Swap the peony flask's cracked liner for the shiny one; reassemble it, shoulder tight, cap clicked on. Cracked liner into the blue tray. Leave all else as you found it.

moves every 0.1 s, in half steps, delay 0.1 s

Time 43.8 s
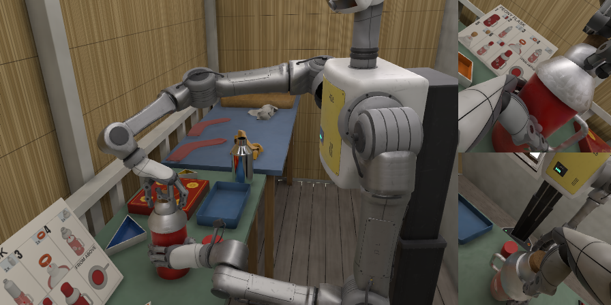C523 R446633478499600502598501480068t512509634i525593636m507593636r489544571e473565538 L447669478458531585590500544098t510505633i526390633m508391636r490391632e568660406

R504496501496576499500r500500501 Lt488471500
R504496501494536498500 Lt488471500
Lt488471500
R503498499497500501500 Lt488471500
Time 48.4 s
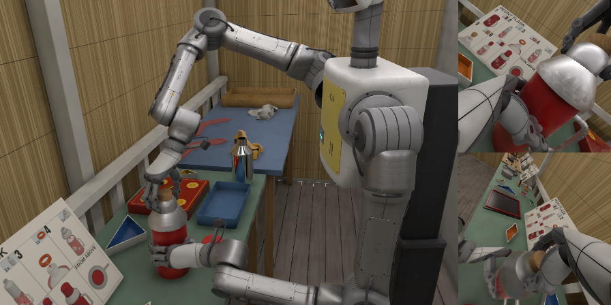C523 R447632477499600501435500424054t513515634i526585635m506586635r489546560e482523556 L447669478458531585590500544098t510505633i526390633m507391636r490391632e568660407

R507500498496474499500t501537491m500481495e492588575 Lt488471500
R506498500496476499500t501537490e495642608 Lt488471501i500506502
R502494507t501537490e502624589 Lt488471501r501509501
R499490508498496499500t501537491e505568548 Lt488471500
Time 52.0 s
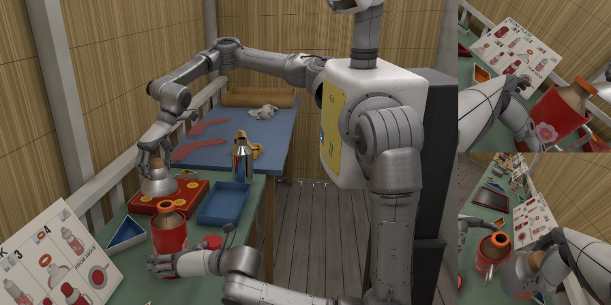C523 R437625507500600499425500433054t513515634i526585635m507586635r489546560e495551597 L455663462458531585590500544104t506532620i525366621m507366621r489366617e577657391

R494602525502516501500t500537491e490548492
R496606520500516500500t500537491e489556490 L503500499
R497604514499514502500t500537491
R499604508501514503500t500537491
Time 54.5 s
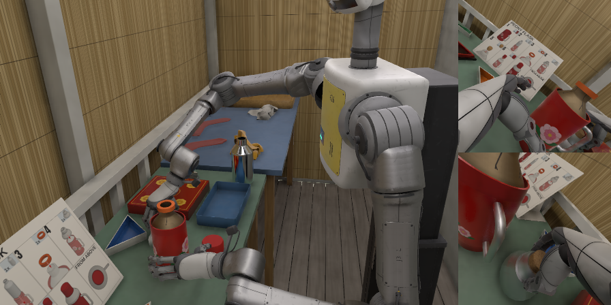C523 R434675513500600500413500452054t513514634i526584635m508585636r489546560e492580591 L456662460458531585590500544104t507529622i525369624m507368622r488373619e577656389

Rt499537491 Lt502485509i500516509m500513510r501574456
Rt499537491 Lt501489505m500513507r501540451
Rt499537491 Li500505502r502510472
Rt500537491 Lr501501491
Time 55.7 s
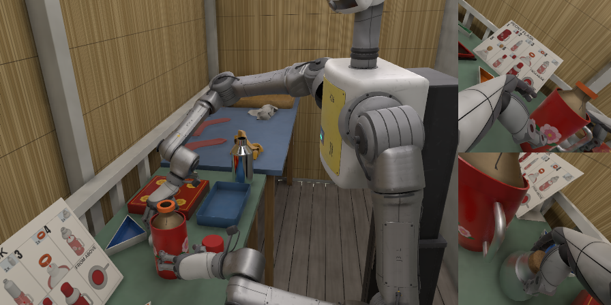C523 R435675513500600500413500452059t512512634i526587635m508588636r489546560e492580591 L456662460458531585590500544078t511496634i525401636m506403636r490456571e577656389

R503466499t499494500i500508500m500507500r500498505 Lt500493500i500504500m500503499r500500499
R503442499498502499500t499494500i499508500m499507500r500499506 L501486498494504498500t500499500i500500499m500501500r500501500
R503430499496504499500t500498500i499504500m499504500r500499506 L500462500487512494500i500499500
R508426496492514497500m499501500r500499506 L497432501478520490500t500502500i500501500r500500501
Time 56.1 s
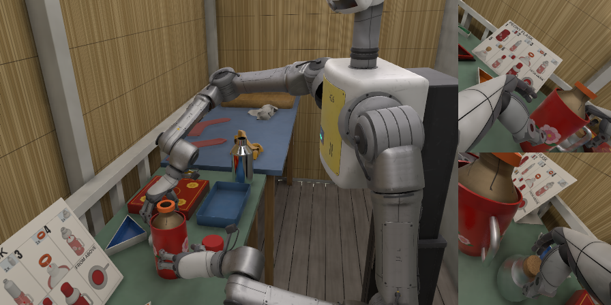C523 R435667513500600499412500452073t511506634i526595635m507595636r489545565e492576593 L456661460460533585591500542073t511493634i525403635m506404635r490457571e577656389

R515424488485532493500 L492404504466528489500
R525428481478546490500r500499503 L492388506460532489500
R535434472473550491500 L493382508457534490500e339440444
R543440466474550496500 L492382512454536491500e326422454
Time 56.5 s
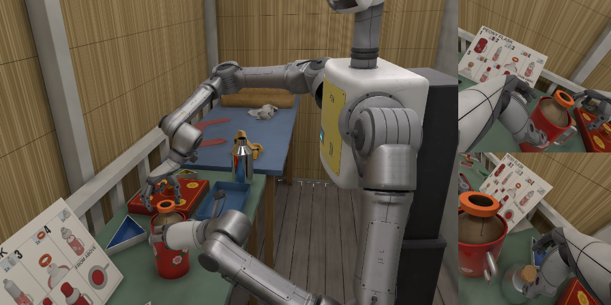C523 R439650509503599484402500480072t511507634i525595635m506595636r489543571e495571598 L455639461483559579598500521074t511494634i525404635m506404635r490456572e551649377

R549444461473552497500 L490382516454536493500e317404466
R554450459473552499500 L489384521455536496500e320390484
R557456456473550504500 L487388527456536500500e330382504
R560458453475550506500 L484400535460534501500e353386524
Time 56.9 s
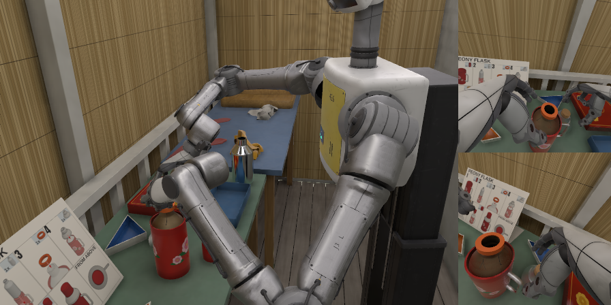C523 R448640501495594467401500513072t511507634i525595635m506595636r489543571e496574598 L454620463501579561600500499074t511494634i525404635m506404635r490456572e523634373

R561460451474550508500 L480426540465528503500
R561462449475550511500 L479464544472522503500
R564466448477552511500e455546409 L479504544475520504500
R559470450479548512500e448522396 L482538540474524508500
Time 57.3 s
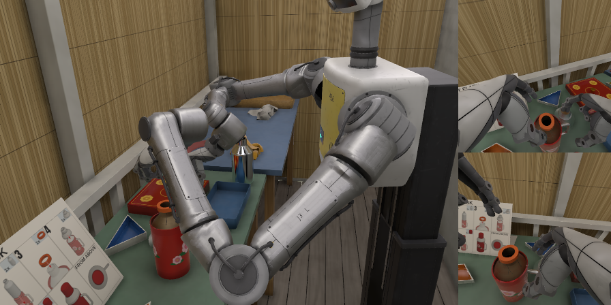C523 R461631490472584454415500553072t511507634i525595635m506595636r489543571e489585584 L449609472509593537598499478074t511494634i525404635m506404635r490456572e496612381

R546478456485536512500e452500404 L486570535466528512500
R534486469493524508500e464492425 L490580528466528512500
R520492484497512503500e478484453 L496568518473522512500
R508496494499504502500e489486482 L501546509482516509500
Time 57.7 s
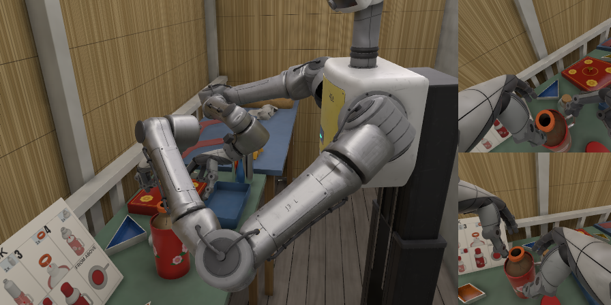C523 R467627483458578454427500568072t511507634i525595635m506595636r489543571e482584569 L446624477507599513592499460074t511494634i525404635m506404635r490456572e493611386

R504500499e497494495 L503524503492508506500
L504508501
hold
L502500501500500500500
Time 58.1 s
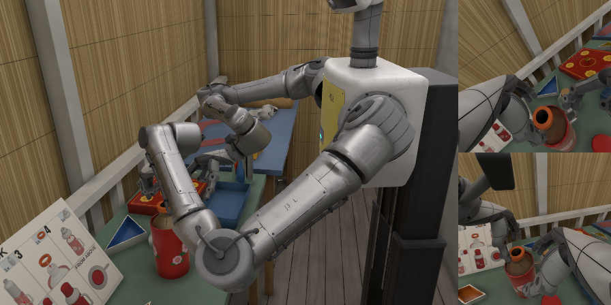C523 R468627483457578455427500568072t511507634i525595635m506595636r489543571e481583568 L446628477505599509590500457074t511494634i525404635m506404635r490456572e493611386

hold
L502498501
L502504501t500498500i500503500m500503500
L503516503t501496500i500505500m500505500
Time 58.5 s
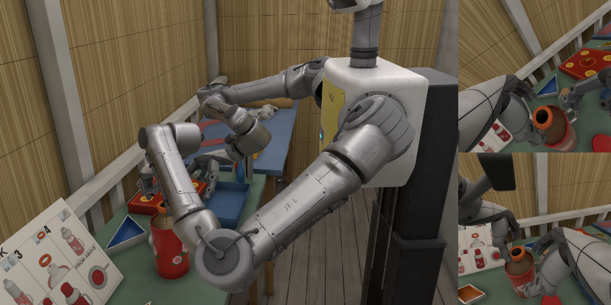C523 R467627483457578455427500568072t511507634i525595635m506595636r489543571e481583568 L446628477505599509590499457074t511494634i525404635m506404635r490456572e493611386

R503498499 L504526506t501496500i500505500m500505500
L503528503t501496500i500505500m501505500
L504522501t501496500i500505500m501505500
L504510501t501496500i500505500m500505500
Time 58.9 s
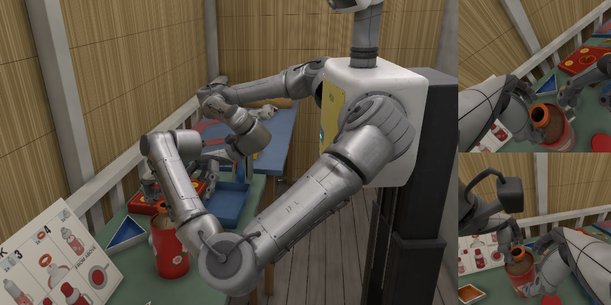C523 R467627483457578455427500568072t511507634i525595635m506595636r489543571e481583568 L446633478505599509590499457062t512489634i525411635m507411636r490456572e495613386

Lt501496500i500505500m500505500
Lt501496500i500505500m500505500
Lt501496500i500505500m500505500
Lt501496500i500505500m500505500
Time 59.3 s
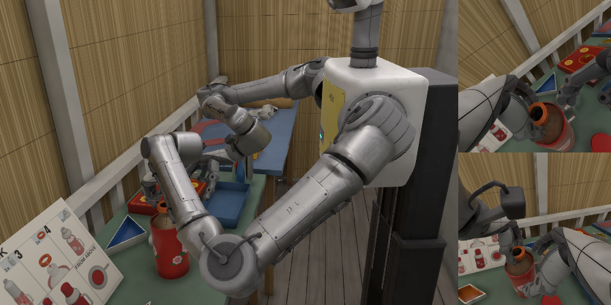C523 R468627483457578455427500568072t511507634i525595635m506595636r489543571e481583568 L446634478505599509590499457049t513484634i525419636m507418636r490456572e495614385

Lt501496500i500505500m500505500
Lt500499500i500501500m500501500
Lt500494499i500502499m500502499r500500499
Lt501489499i500504499m500504498r500500497
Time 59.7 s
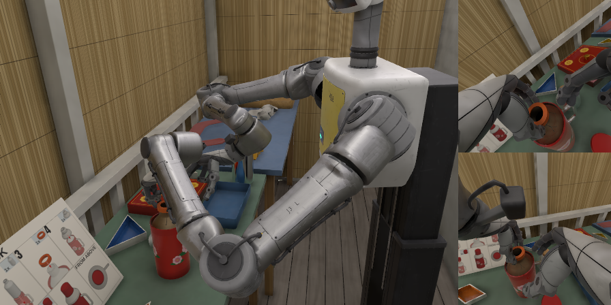C523 R468627483457578455427500568072t511507634i525595635m506595636r489543571e481583568 L446634478505599509590499457047t513484634i526420636m507420636r490456572e495614385

Lt501487498i499506499m500506498
Lt501488498r500500497
Lt501487498i499507499m500507498r500500497
Lt501488499r500500497
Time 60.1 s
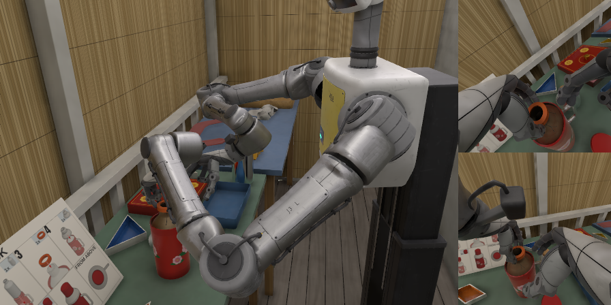C523 R468627483457578455427500568072t511507634i525595635m506595636r489543571e481583568 L446634478505599509590499457045t513482634i525421635m507420635r490456567e495614385

Lt501488499r500500497
L501490498t501487498m499506499r500500497e499502504
L499472496t501487498r500499497e493492502
L494462481t501487498r500499497e492482491
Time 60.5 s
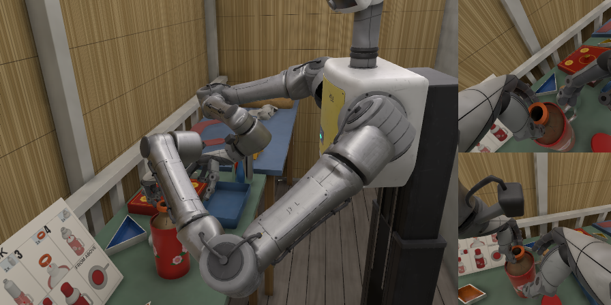C523 R468627483457578455427500568072t511507634i525595635m506595636r489543571e481583568 L446633478505599509590499457045t513482634i525421635m507421635r490456564e495614386

L480468458t501487498e501480473
R494498500e499490504 L468482432t501487498r499499498e512484458
R474498496e495470503 L459494415t501487498e520488446
R454500493e489450501 L459500415t500487498r500498499e523490449
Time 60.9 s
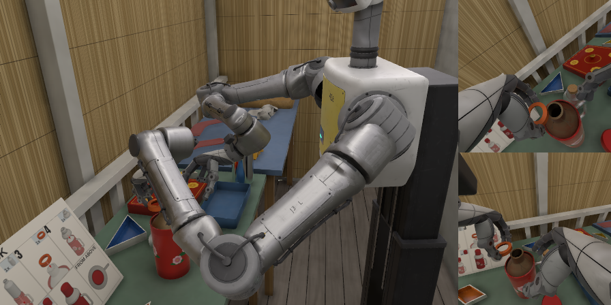C523 R465627483457578455427500568072t511507634i525595635m506595636r489543571e481581568 L440628465505599509590499457045t513482634i525421635m506421635r489455561e497610377

R435498493e488434498 L468504430t500487498e522494461
R434496495e491432497 L479504455t500487498r500499500
R448496497e494448494 L491502478t500487498
R468496500e499476497 L498500493t500487498
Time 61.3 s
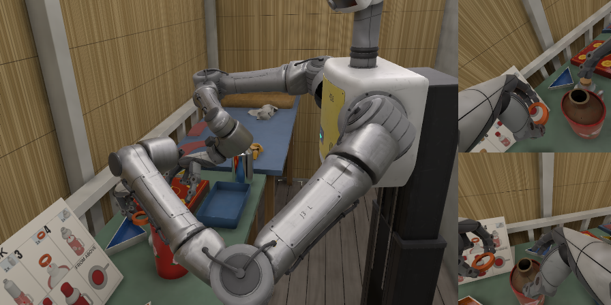C523 R453627481457578455427500568072t511507634i525595635m506595636r489543571e479570567 L434629454505599509590499457045t513482634i525421635m506421635r489453560e500609371

R485496501500502500500e498490499 Lt500487498
R495496503e500498500 Lt500487498
R499498502500500500500 Lt500487498
Lt500487498
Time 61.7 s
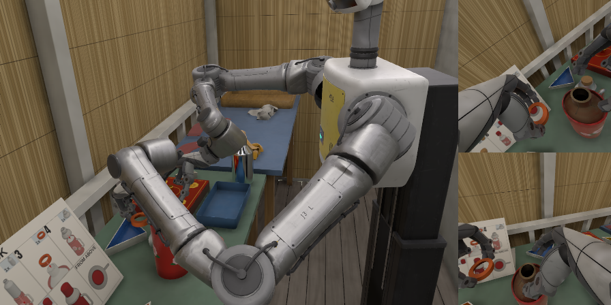C523 R450627481457578455427500569072t511507634i525595635m506595636r489543571e478567567 L434629454505599509590499457045t513482634i525421635m506421635r489453560e500609371

R502500501 Lt500487498
Lt500487498
R499508496t501504500i500497500m500497499 Lt500487498
R491526489t501506500i500495500m500495499 Lt500487498
R487540483i500495500m500495500 Lt500487498
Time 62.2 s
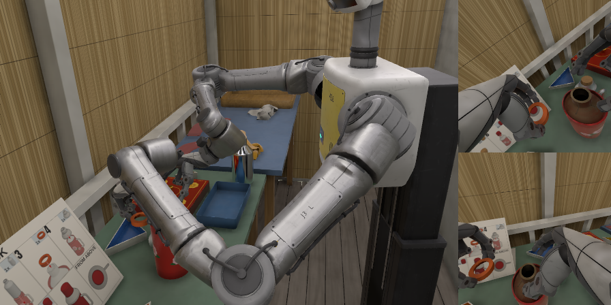C523 R449629480457578455427500569068t512509634i525593635m506593635r489543571e478569566 L434629454505599509590499457045t513482634i525421635m506421635r489453560e500609371

R490542486t501505500i500495500m500495500 Lt500487498
R497532495t501504500i500495500m500495500 Lt500487498m501506499
R502516501t501504500i500495500m500495500 Lt499487498
Rt501504500i500495500m500495500 Lt499487498
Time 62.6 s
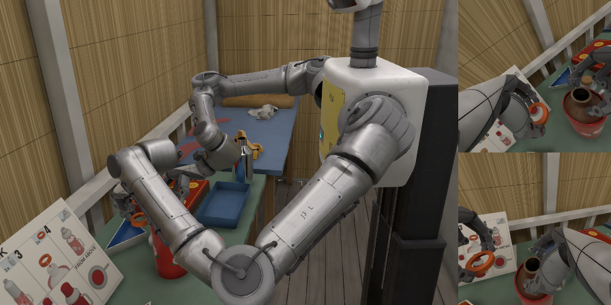C523 R447637478457578455427500569055t513515634i525586635m506587635r489543571e478573563 L434629454505599509590499457045t513482634i525421635m507421636r489453560e500609371

Rt501504500i500495500m500495500 Lt499487498
Rt501503500i500495500m500495500 Lt499487498
Rt501504500i500495500m500496500 Lt499487498
Ri500495500m500496500 Lt499487498
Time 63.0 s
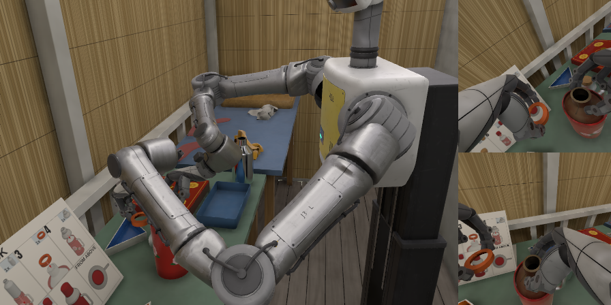C523 R447637478457578455427500569046t513519634i525581635m506581635r489543571e478573563 L434629454505599509590499457045t513482634i526421635m507421636r489453560e500609371

R502498501t501503500i500495500m500496500 Lt499487498
Rt500503500i500495500m500496500 Lt499487498
Rt500499500i500499500m501500500 Lt499487498
Rt501512498i500495498m500496498r500500499 Lt500487498
Rt502526494i499488497m500489496r500500497 Lt500487498
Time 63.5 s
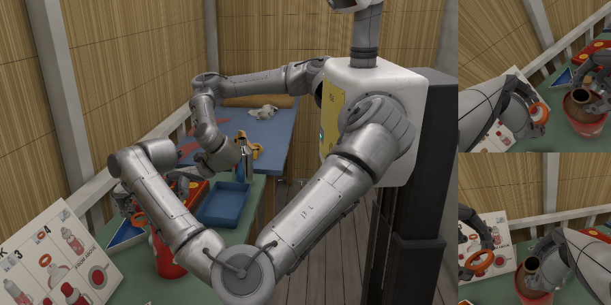C523 R447637478457578455427500569038t514522634i526575635m507576635r489543571e478573563 L434629454505599509590499457045t513482634i526421635m507421636r489453560e500609371

Rt503535489i498483495m499484494 Lt500487498m499506498
Rt503533489r500500497 Lt500487498
Rt503534489i498481494m499483494r500500497 Lt500487498
Rt503533489r500500497 Lt500487498
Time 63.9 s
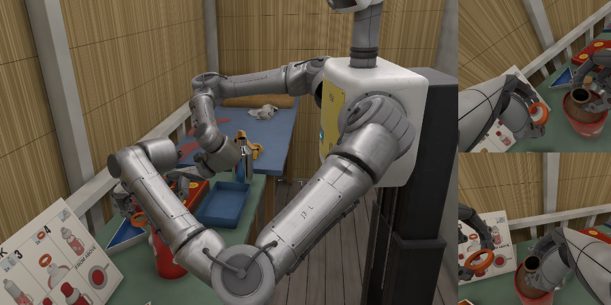C523 R447637478457578455427500569035t514524633i526575635m506576634r489543567e478573563 L434629454505599509590499457045t513482634i526421635m507421635r489453560e500609371

Rt503534489r500501497 Lt500487498
R501496503t503534489r500501497 Lt499487498
Rt503534489r500501497 Lt499487498
R503496503t503534489i497482495m500484495r500501497 Lt499487498
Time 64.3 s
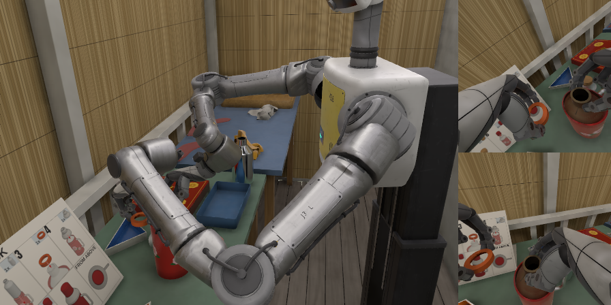C523 R447637478457578455427500569034t514524634i526574635m506575634r489545563e478573564 L434629454505599509590499457045t513482634i526421635m507421635r489453560e500609371

Rt503534489r500501498 Lt499487498
Rt503534489r500502499 Lt499487498
R502494501t503534488m500484494 Lt499487498
R502474501t503534489 Lt499487498
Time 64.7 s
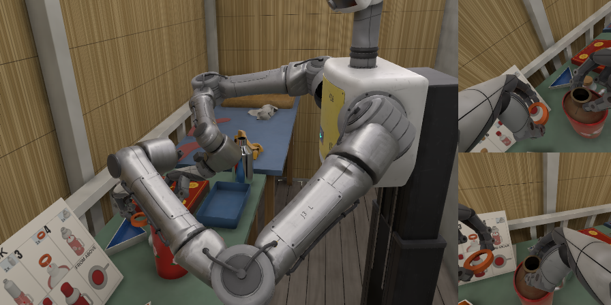C523 R447637478457578455427500569034t514524634i526574635m506575635r489547561e478573564 L434629454505599509590499457045t513482634i526421635m507421635r489453560e500609371

R502448501t503534489 Lt499487498
R504424501t503534488 Lt499487498
R503410503t503535488 Lt499487498
R501404503t503535488 Lt499487498
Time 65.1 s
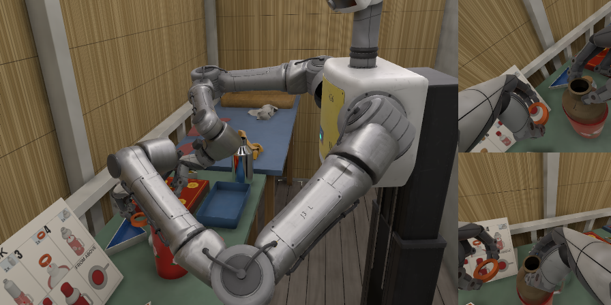C523 R447623478457578455427500569034t514524634i526574635m507575635r489547561e477564565 L434629454505599509590499457045t513482634i526421635m507421635r489453560e500609371

R502406501t503534488 Lt499487498
R502408501t503534488 Lt499487498
R502408501t503534488 Lt499487498
R502412501t503534489 Lt499487498
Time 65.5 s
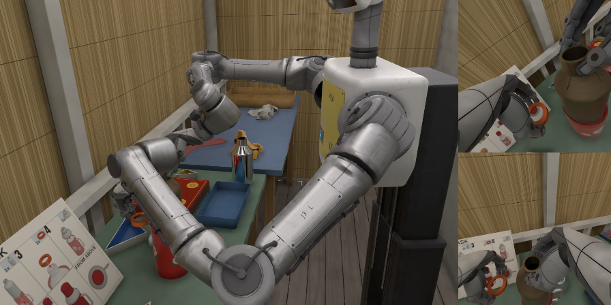C523 R447604478457578455427500569034t514524634i526574635m507575635r489547561e478552566 L434629454505599509590499457045t513482634i526421635m507421635r489453560e500609371

R503418503t503534489 Lt499487498
R511440516500508500500t503534488 Lt499487498
R522466535500518500500t503534488e508468503 Lt499487498
R534486556500528500500t503534489e511450504 Lt499487498
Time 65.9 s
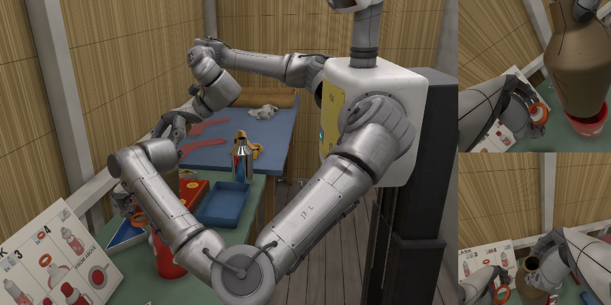C523 R449591482455578458432500573034t514524634i526574635m507575635r489547561e480543567 L434629454505599509590499457045t513482634i526421635m507421635r489453560e500609371

R544498572500536500500t503534489e516430501 Lt499487498
R550504582500540500500t503534488e520426496 Lt499487498
R552508585502542501500t503534488e520428496 Lt499487498
R549512586503544499500t503534488e520434490 Lt499487498
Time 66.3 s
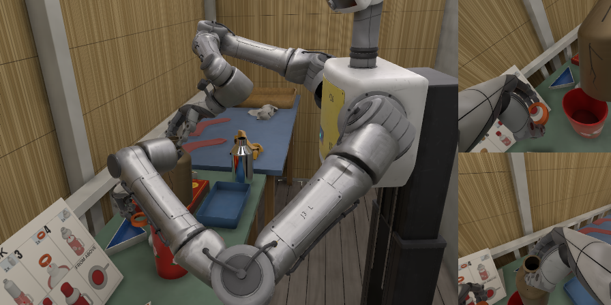C523 R456592496446578468450500587034t514524634i526574635m507575635r489547561e483531567 L434629454505599509590499457045t513482634i526421635m507421635r489453560e500609371

R549516586501544498500t503534488e522440486 Lt499487498
R550520584501544498500t503534488e520444485 Lt499487498
R550522584503544499500t503534489e516452482 Lt498487498
R548524584503544499500t503534489e517454480 Lt498487498
